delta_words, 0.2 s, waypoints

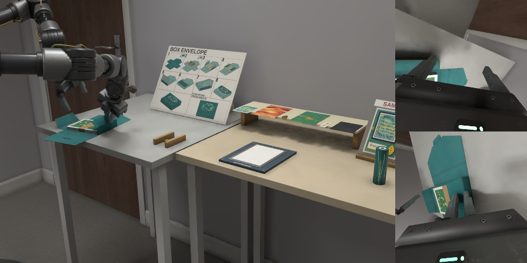R -364 527 1726, -31 79 53, 74 55 -39, 14. L -531 491 1898, 17 90 39, 44 -43 79, 110. Base. Camera 576, -1 33 95, 100 3 0

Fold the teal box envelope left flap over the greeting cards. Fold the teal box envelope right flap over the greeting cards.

R right 1 down 7 near 1 tipaway 0 open 1 L left 3 down 29 away 3 tipaway 0 B500500500
